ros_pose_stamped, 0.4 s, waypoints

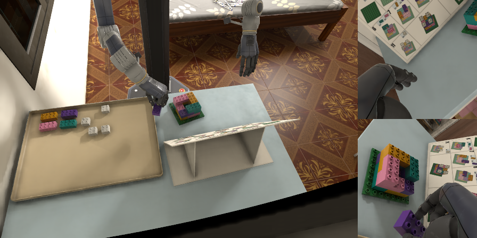R 514 33 106, 20 -3 -98, 8 100 -1, 13, tips 19 28 124, 15 68 125, 6 45 63, -10 43 56, -22 42 51. L 303 411 132, 0 0 -100, -100 0 0, 96, tips 15 12 123, 21 -106 124, 4 -106 125, -12 -107 122, -28 -104 102. Base. Camera 1063 81 836, -55 4 -84, 2 100 4
right_pose: {position: {x: 0.5141, y: 0.0330, z: 0.1065}, orientation: {x: 0.041, y: 0.994, z: -0.009, w: 0.103}}
right_gripper: {position: 0.0134}
right_thumb: {thumb_x: 0.0190, thumb_y: 0.0281, thumb_z: 0.1240}
right_index: {index_x: 0.0146, index_y: 0.0677, index_z: 0.1247}
right_middle: {middle_x: 0.0063, middle_y: 0.0452, middle_z: 0.0626}
right_ring: {ring_x: -0.0102, ring_y: 0.0431, ring_z: 0.0561}
right_little: {little_x: -0.0219, little_y: 0.0417, little_z: 0.0506}
left_pose: {position: {x: 0.3033, y: 0.4109, z: 0.1321}, orientation: {x: 0.708, y: -0.707, z: -0.002, w: 0.001}}
left_gripper: {position: 0.0960}
left_thumb: {thumb_x: 0.0150, thumb_y: 0.0122, thumb_z: 0.1230}
left_index: {index_x: 0.0211, index_y: -0.1060, index_z: 0.1241}
left_middle: {middle_x: 0.0038, middle_y: -0.1063, middle_z: 0.1253}
left_ring: {ring_x: -0.0125, ring_y: -0.1069, ring_z: 0.1215}
left_little: {little_x: -0.0281, little_y: -0.1044, little_z: 0.1022}
base: {forward: 0.0000, left: 0.0000, turn_left: 0.000}

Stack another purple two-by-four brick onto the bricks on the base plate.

right_pose: {position: {x: 0.4946, y: 0.1072, z: 0.1114}, orientation: {x: -0.114, y: 0.988, z: 0.010, w: 0.102}}
right_gripper: {position: 0.0000}
right_thumb: {thumb_x: 0.0180, thumb_y: 0.0591, thumb_z: 0.1110}
right_index: {index_x: 0.0197, index_y: 0.0370, index_z: 0.1125}
right_middle: {middle_x: 0.0063, middle_y: 0.0450, middle_z: 0.0631}
right_ring: {ring_x: -0.0106, ring_y: 0.0425, ring_z: 0.0559}
right_little: {little_x: -0.0215, little_y: 0.0417, little_z: 0.0505}
left_pose: {position: {x: 0.3032, y: 0.4109, z: 0.1320}, orientation: {x: 0.708, y: -0.707, z: -0.002, w: 0.000}}
left_thumb: {thumb_x: 0.0150, thumb_y: 0.0120, thumb_z: 0.1231}
left_index: {index_x: 0.0211, index_y: -0.1057, index_z: 0.1242}
left_middle: {middle_x: 0.0038, middle_y: -0.1062, middle_z: 0.1254}
left_ring: {ring_x: -0.0126, ring_y: -0.1069, ring_z: 0.1215}
